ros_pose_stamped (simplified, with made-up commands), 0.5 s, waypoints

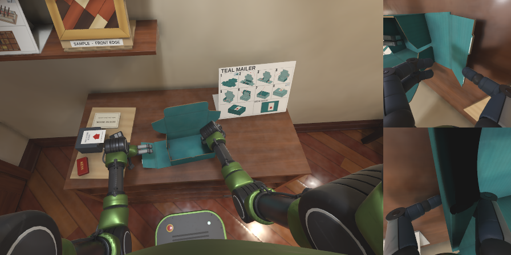R 538 -153 3, 22 23 -95, -12 97 21, 3, tips 0 -15 125, 12 5 128, -12 5 129. L 488 180 66, 25 -57 -78, 7 81 -58, 49, tips 0 35 129, 12 -32 131, -12 -31 131. Base. Camera 98 -6 960, 49 -6 -87, -11 -99 0
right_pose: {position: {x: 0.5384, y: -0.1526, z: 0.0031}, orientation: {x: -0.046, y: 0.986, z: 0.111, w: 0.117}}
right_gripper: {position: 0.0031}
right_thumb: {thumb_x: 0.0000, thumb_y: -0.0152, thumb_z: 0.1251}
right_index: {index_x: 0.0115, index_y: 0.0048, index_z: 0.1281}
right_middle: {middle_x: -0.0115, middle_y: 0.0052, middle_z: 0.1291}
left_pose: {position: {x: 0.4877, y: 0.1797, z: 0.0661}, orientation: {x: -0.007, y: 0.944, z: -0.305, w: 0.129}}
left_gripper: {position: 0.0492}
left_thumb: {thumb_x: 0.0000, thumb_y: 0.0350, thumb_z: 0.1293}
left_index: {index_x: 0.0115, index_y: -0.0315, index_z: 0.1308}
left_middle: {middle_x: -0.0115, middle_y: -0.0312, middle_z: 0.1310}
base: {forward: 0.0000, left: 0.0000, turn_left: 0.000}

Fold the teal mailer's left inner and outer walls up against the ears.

right_pose: {position: {x: 0.5384, y: -0.1504, z: 0.0016}, orientation: {x: -0.046, y: 0.986, z: 0.110, w: 0.119}}
right_gripper: {position: 0.0000}
right_thumb: {thumb_x: 0.0000, thumb_y: 0.0003, thumb_z: 0.1131}
right_index: {index_x: 0.0115, index_y: 0.0018, index_z: 0.1302}
right_middle: {middle_x: -0.0115, middle_y: -0.0038, middle_z: 0.1251}
left_pose: {position: {x: 0.4946, y: 0.0997, z: 0.0813}, orientation: {x: -0.007, y: 0.943, z: -0.306, w: 0.130}}
left_gripper: {position: 0.0421}
left_thumb: {thumb_x: 0.0000, thumb_y: 0.0281, thumb_z: 0.1287}
left_index: {index_x: 0.0115, index_y: -0.0316, index_z: 0.1313}
left_middle: {middle_x: -0.0115, middle_y: -0.0312, middle_z: 0.1309}
